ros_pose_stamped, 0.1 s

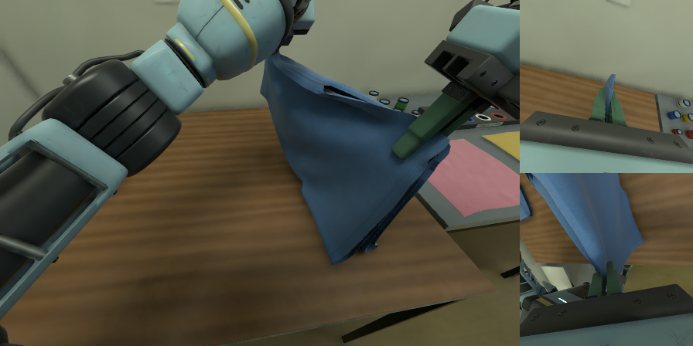R 449 -139 231, -12 40 -91, 28 -87 -41, 4. L 785 60 264, 77 24 -59, 29 -96 -1, 6. Base. Head 8 45. Camera 233 11 382, 70 10 -71, 14 -99 0
right_pose: {position: {x: 0.4487, y: -0.1391, z: 0.2306}, orientation: {x: -0.965, y: -0.152, z: 0.029, w: 0.210}}
right_gripper: {position: 0.0044}
left_pose: {position: {x: 0.7853, y: 0.0605, z: 0.2642}, orientation: {x: -0.883, y: -0.131, z: -0.445, w: 0.070}}
left_gripper: {position: 0.0060}
base: {forward: 0.0000, left: 0.0000, turn_left: 0.000}
head: {pan: 0.140, tilt: 0.786}

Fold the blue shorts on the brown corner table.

right_pose: {position: {x: 0.4530, y: -0.1550, z: 0.2395}, orientation: {x: -0.962, y: -0.151, z: 0.033, w: 0.227}}
right_gripper: {position: 0.0000}
left_pose: {position: {x: 0.7875, y: 0.0507, z: 0.2730}, orientation: {x: -0.877, y: -0.132, z: -0.457, w: 0.070}}
left_gripper: {position: 0.0040}
base: {forward: 0.0000, left: -0.0002, turn_left: 0.000}
